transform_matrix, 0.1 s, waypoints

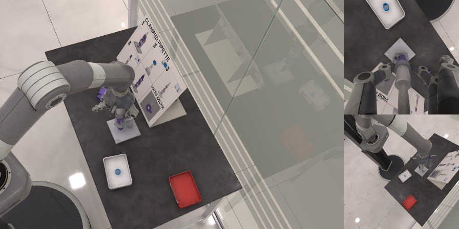R 589 -27 175, -1 0 -100, -42 91 0, 36, tips 0 -28 175, 30 105 172, 0 31 177, -30 95 176. Camera 129 -599 1555, 39 27 -88, 72 -69 11
matrix: -0.909 -0.417 -0.006 0.589 -0.417 0.909 -0.001 -0.027 0.006 0.001 -1.000 0.175; gripper: 0.036; thumb: 0.000 -0.028 0.175; index: 0.030 0.105 0.172; middle: 0.000 0.031 0.177; ring: -0.030 0.095 0.176

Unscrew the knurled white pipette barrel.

matrix: -0.622 -0.783 -0.006 0.592 -0.783 0.622 -0.003 -0.028 0.006 0.002 -1.000 0.174; gripper: 0.022; thumb: 0.000 -0.002 0.165; index: 0.030 0.108 0.170; middle: 0.000 -0.005 0.163; ring: -0.030 0.094 0.176
